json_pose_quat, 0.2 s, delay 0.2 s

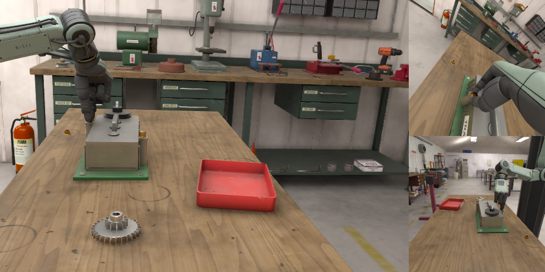R 407 -294 107, 0 0 -100, 100 6 0, 2, tips 20 41 148, 22 71 151, 8 54 75, -14 52 68. Base. Camera -639 -775 364, 95 15 -26, 17 -98 6
{"arm": {"position": [0.407, -0.294, 0.107], "rotation": [0.001, 0.685, 0.729, 0.000], "gripper": 0.002, "thumb": [0.020, 0.041, 0.148], "index": [0.022, 0.071, 0.151], "middle": [0.008, 0.054, 0.075], "ring": [-0.014, 0.052, 0.068]}, "base": [0.000, 0.000, 0.000]}

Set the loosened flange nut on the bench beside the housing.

{"arm": {"position": [0.406, -0.295, 0.107], "rotation": [-0.002, 0.429, 0.903, 0.001], "gripper": 0.000, "thumb": [0.022, 0.052, 0.145], "index": [0.024, 0.057, 0.146], "middle": [0.008, 0.054, 0.076]}}
